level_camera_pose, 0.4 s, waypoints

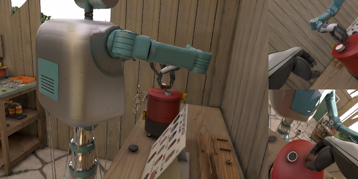R 195 302 1173, -1 100 0, -94 -1 34, 29, tips 16 24 124, 21 68 125, 4 68 125. L 186 267 1391, 43 87 -25, -75 50 43, 21, tips 15 -29 125, 21 -64 125, 4 -65 125. Base. Camera 1401, 2 27 96, 100 -6 0
R549575543499600500406499534029t500500500i500500500m500500500 L547567598543587475425550543021t500500500i500500500m500500500 B500500500

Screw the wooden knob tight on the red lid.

R549575543500600501408500540011t500512497i500494498m500498499 L547567598543587476424549543021
